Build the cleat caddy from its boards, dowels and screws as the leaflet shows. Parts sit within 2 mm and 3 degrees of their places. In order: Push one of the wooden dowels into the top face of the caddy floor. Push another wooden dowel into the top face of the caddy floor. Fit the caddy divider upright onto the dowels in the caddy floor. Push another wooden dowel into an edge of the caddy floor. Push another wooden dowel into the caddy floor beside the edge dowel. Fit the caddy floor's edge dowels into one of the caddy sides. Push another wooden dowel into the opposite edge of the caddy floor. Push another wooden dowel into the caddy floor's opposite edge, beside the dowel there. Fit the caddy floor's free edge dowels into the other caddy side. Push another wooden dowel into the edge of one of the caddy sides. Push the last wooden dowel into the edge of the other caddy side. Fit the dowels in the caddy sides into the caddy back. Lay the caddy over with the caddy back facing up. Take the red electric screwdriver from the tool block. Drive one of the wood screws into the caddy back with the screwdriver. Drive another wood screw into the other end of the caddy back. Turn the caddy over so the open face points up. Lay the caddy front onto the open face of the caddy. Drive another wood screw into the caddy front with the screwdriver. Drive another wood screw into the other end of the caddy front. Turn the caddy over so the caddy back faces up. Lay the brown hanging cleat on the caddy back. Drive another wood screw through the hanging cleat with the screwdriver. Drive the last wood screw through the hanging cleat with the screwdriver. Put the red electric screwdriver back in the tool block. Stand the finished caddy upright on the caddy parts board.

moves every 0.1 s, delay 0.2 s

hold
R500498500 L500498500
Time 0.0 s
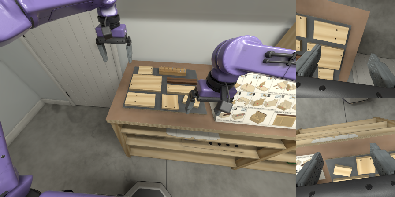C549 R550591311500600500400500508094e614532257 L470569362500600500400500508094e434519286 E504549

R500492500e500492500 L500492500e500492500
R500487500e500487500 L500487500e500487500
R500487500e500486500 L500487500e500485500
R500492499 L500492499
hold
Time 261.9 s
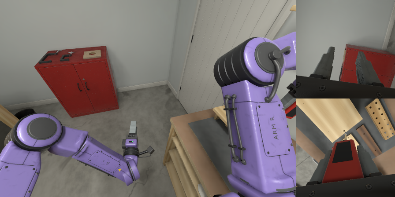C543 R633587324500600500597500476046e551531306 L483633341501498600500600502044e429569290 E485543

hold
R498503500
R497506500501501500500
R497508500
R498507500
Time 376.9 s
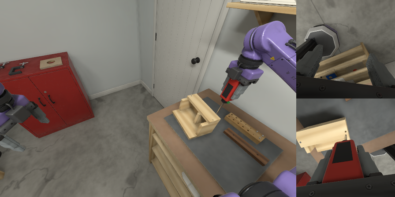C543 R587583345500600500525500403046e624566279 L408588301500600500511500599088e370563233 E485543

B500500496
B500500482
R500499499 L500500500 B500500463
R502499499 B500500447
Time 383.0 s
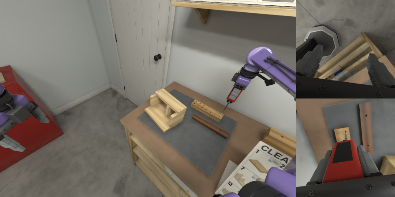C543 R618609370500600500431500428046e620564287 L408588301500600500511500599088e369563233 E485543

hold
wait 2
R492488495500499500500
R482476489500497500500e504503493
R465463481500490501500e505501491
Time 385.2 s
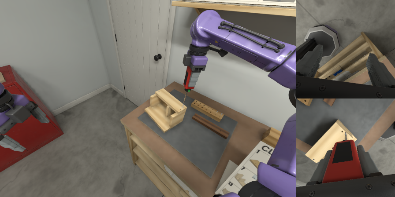C543 R548581362501600499501499400046e600545299 L408588301500600500511500599088e370562232 E485543

hold
hold
hold
hold
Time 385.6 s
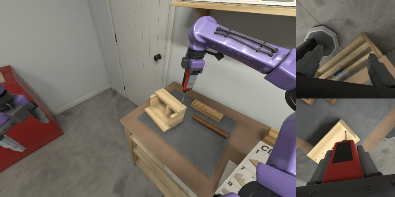C543 R548583363501600501501501400046e601545300 L408588301500600500511500599088e370563233 E485543

R501502499
R500504499500500501500
R500507500
R500507500
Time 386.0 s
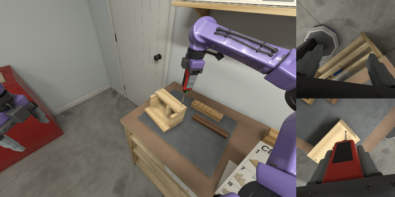C543 R548584363500600500501500400046e601546300 L408588301500600500511500599088e369563233 E485543

R500507500
R500506499
R500506499
R500506499
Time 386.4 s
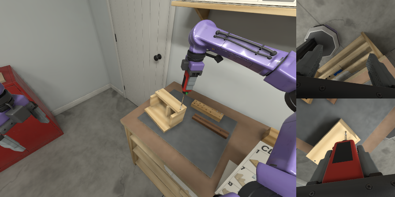C543 R548586363500600500501500400046e601547300 L408588301500600500511500599088e369562233 E485543

R500505500
hold
hold
hold
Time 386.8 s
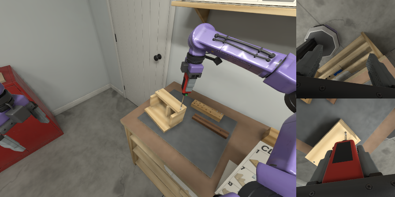C543 R548589363500600500501500400046e602548300 L408588301500600500511500599088e370563233 E485543

hold
R500501499
R500503500e501505502
R500506500
R500506500
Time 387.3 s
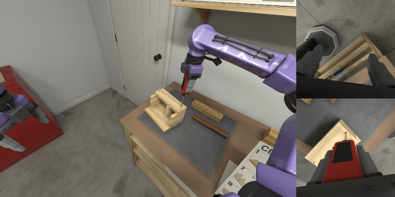C543 R548589363500600500501500400046e602548300 L408588301500600500511500599088e370563233 E485543

R500506500
R500505499
R500504499
R500503499
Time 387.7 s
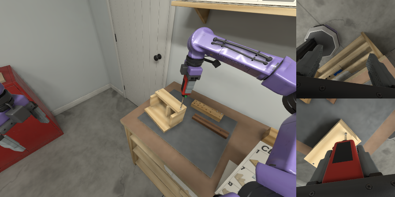C543 R548592363500600500501500400046e603550301 L408587301500600500511500599088e369562233 E485543

hold
hold
R500502501499500500500
hold
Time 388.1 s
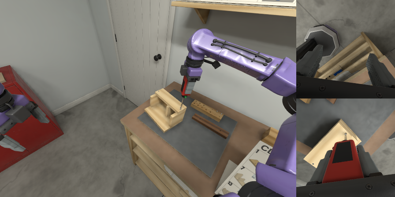C543 R548592364500600501501501400046e603550301 L408588301500600500511500599088e370563233 E485543

hold
hold
hold
R500504500
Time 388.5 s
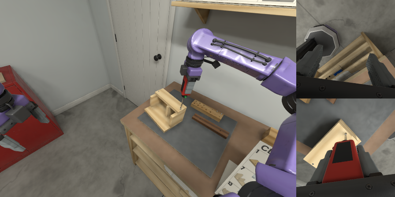C543 R548592364500600500502500400046e603550301 L408588301500600500511500599088e370563233 E485543

R500507500
R500510500
R501512500
R501513501
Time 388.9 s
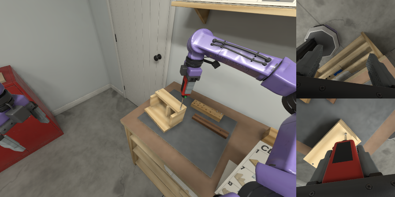C543 R548592364500600501502501400046e603550301 L408587301500600500511500599088e370563233 E485543

hold
R501514502
R501514502
hold
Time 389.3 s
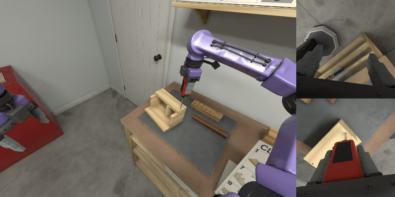C543 R548592364500600502502502400046e603550302 L408588301500600500511500599088e370563234 E485543

R501514502
R501514502
hold
R501514502
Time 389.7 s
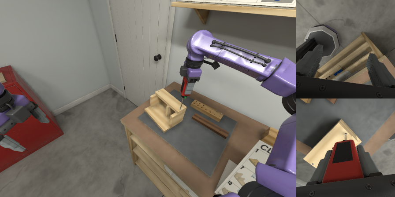C543 R548593364500600502502502400046e603550302 L408588301500600500511500599088e370563234 E485543

hold
R501514502
hold
R501514502
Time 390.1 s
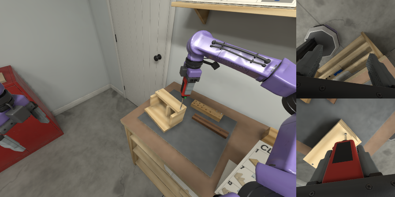C543 R548593364500600502502502400046e603550302 L408587301500600500511500599088e370563234 E485543

R501514502
R501514502
R501514501
R501514502
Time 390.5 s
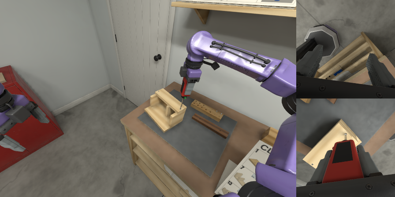C543 R548593364500600502502502400046e603550302 L408587301500600500511500599088e370563234 E485543

R501514502
R501514502
R501514502
R501514502
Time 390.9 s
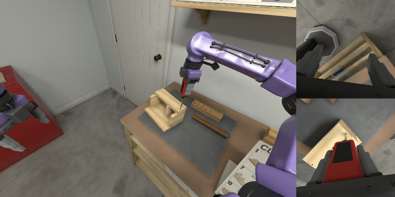C543 R548594364500600502502502400046e603551302 L408587301500600500511500599088e370563234 E485543

R501514502
R501514502
R501515502
hold
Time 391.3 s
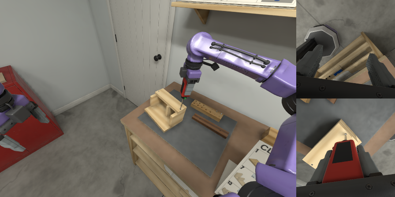C543 R548594364500600502503502400046e603551302 L408587301500600500511500599088e370563234 E485543

hold
hold
R501515502
hold
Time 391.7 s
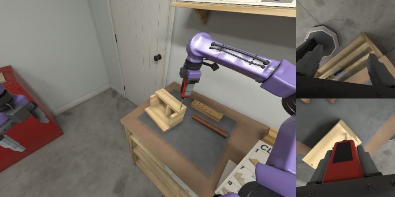C543 R548595364500600502503502400046e603551302 L408587301500600500511500599088e370563234 E485543

hold
hold
R501515502
hold
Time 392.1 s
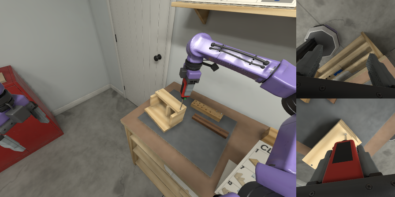C543 R548595364500600502503502400046e604551302 L408587301500600500511500599088e370563234 E485543

hold
hold
R501515502
hold
